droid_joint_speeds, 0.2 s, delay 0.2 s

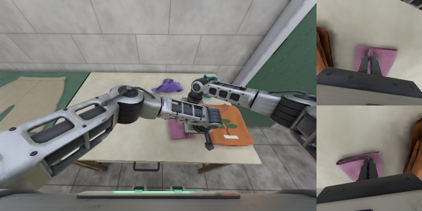R joints 61 34 -85 78 82 -76 -139, 442 -161 813, -19 14 -97, 2 -99 -14, 4. L joints 67 -23 -110 62 66 -79 94, 343 -157 815, 17 13 -98, -2 99 13, 9. Torso joints 470. Base. Head 0 52. Camera 115 0 1336, 62 0 -79, 0 -100 0

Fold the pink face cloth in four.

[0.09, -0.09, -0.11, 0.05, -0.19, -0.14, 0.26, 0.86, 0.03, 0.22, 0.06, 0.34, -0.10, 0.19, 0.15, 0.78, 0.000, 0.000, 0.000, 0.00, 0.00, 0.00]
